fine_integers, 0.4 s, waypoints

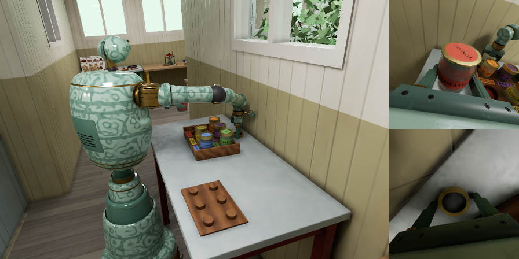R 565 -443 16, 0 0 -100, -93 -36 0, 88. L 517 -58 170, 69 -64 -34, -68 -74 0, 67. Base. Camera -734 -1021 662, 75 53 -40, 55 -83 -6
56500,-44267,1552,-25886,17712,19,8833,51723,-5783,16984,21246,-8238,14867,6662,0,0,0

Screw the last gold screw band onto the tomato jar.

56424,-44273,1991,-25889,17709,10,6033,51688,-5745,17055,21223,-8230,14892,5456,0,0,0
